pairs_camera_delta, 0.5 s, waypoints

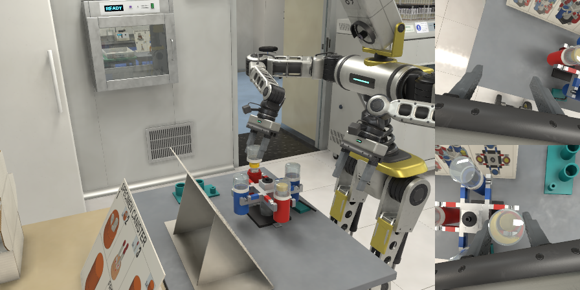R 126 26 1370, -31 95 10, -60 -27 75, 50. L 354 93 1079, -35 92 16, -44 -32 84, 80. Base. Camera 722, -3 -93 -36

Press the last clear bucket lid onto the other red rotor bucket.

R: position x=+0 y=+4 z=+2 grip=-10 | L: position x=+0 y=+0 z=+0
